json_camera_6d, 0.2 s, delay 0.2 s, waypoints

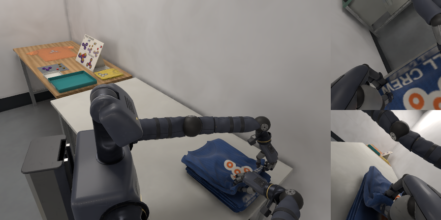R 311 329 961, -30 50 81, -50 -81 31, 2, tips 14 42 122, 18 59 126, 4 59 126, -13 55 123, -28 54 109. L 448 269 1068, -18 71 68, -68 -59 43, 3, tips 19 -42 123, 21 -61 126, 4 -59 125, -13 -55 122, -27 -57 109. Base. Camera 876, 5 -85 -52
{"right": {"position": [0.311, 0.329, 0.961], "rotation": [-0.809, 0.316, -0.496, -0.503, -0.808, 0.306], "gripper": 0.002, "thumb": [0.014, 0.042, 0.122], "index": [0.018, 0.059, 0.126], "middle": [0.004, 0.059, 0.126], "ring": [-0.013, 0.055, 0.123], "little": [-0.028, 0.054, 0.109]}, "left": {"position": [0.448, 0.269, 1.068], "rotation": [-0.706, 0.383, -0.596, -0.684, -0.587, 0.433], "gripper": 0.003, "thumb": [0.019, -0.042, 0.123], "index": [0.021, -0.061, 0.126], "middle": [0.004, -0.059, 0.125], "ring": [-0.013, -0.055, 0.122], "little": [-0.027, -0.057, 0.109]}, "base": [0.000, 0.000, 0.000]}

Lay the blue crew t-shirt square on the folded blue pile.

{"right": {"position": [0.323, 0.351, 0.956], "rotation": [-0.815, 0.313, -0.488, -0.489, -0.823, 0.289], "gripper": 0.000, "thumb": [0.019, 0.069, 0.108], "index": [0.019, 0.039, 0.118], "middle": [0.005, 0.048, 0.121], "ring": [-0.012, 0.052, 0.122], "little": [-0.028, 0.053, 0.109]}, "left": {"position": [0.461, 0.292, 1.064], "rotation": [-0.710, 0.397, -0.582, -0.688, -0.567, 0.452], "gripper": 0.000, "thumb": [0.019, -0.069, 0.108], "index": [0.020, -0.041, 0.118], "middle": [0.004, -0.052, 0.121], "ring": [-0.013, -0.054, 0.121], "little": [-0.027, -0.056, 0.109]}, "base": [0.000, 0.000, -0.001]}
